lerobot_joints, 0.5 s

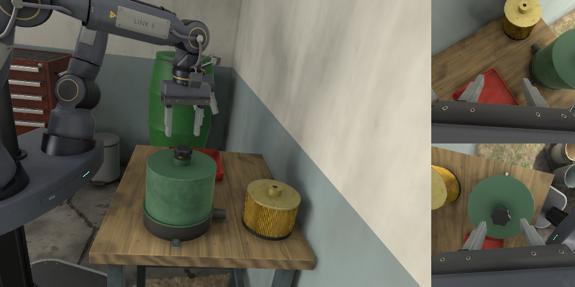R joints -31 42 7 70 -21 82 98, 484 31 269, 0 0 -100, -83 -56 0, 62. L joints 5 6 -3 107 -4 38 -32, 486 278 252, 47 -18 -87, -37 -93 0, 70. Torso joints 511. Base. Camera 691 -620 526, -17 91 -38, 97 23 12
{"right_j1.pos": -31.2, "right_j2.pos": 42.0, "right_j3.pos": 7.0, "right_j4.pos": 69.8, "right_j5.pos": -21.0, "right_j6.pos": 81.5, "right_j7.pos": 98.3, "right_grip.pos": 57, "left_j1.pos": 5.2, "left_j2.pos": 6.4, "left_j3.pos": -3.3, "left_j4.pos": 107.0, "left_j5.pos": -4.4, "left_j6.pos": 38.1, "left_j7.pos": -32.2, "left_grip.pos": 64, "t1.pos": 511.2, "forward.pos": 0.0, "left.pos": 0.0, "turn_left.pos": 0.0}

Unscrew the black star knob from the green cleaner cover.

{"right_j1.pos": -30.4, "right_j2.pos": 44.7, "right_j3.pos": 5.8, "right_j4.pos": 73.7, "right_j5.pos": -21.4, "right_j6.pos": 74.7, "right_j7.pos": 100.1, "right_grip.pos": 51, "left_j1.pos": 5.2, "left_j2.pos": 6.4, "left_j3.pos": -3.3, "left_j4.pos": 107.0, "left_j5.pos": -4.4, "left_j6.pos": 38.0, "left_j7.pos": -32.2, "left_grip.pos": 64, "t1.pos": 511.3, "forward.pos": -0.2, "left.pos": 0.1, "turn_left.pos": 0.0}
